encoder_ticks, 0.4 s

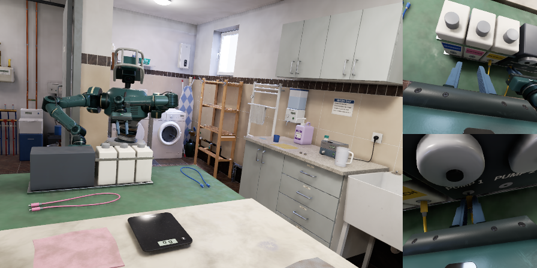R joints 86 36 -109 88 -126 38 52, 619 -142 919, 60 22 -77, 36 -93 1, 12. L joints 103 16 -97 109 -116 98 111, 480 42 1088, 60 21 -78, 34 -94 0, 35. Torso joints 441. Base. Camera 2053 241 1405, -97 15 -18, 13 99 10
3025,2462,807,3048,616,2483,2639,12,3221,2232,946,3291,733,3159,3314,35,441,0,0,2048

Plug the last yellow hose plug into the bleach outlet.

3023,2445,809,3020,633,2478,2624,0,3220,2232,945,3289,733,3157,3312,35,441,0,0,2048
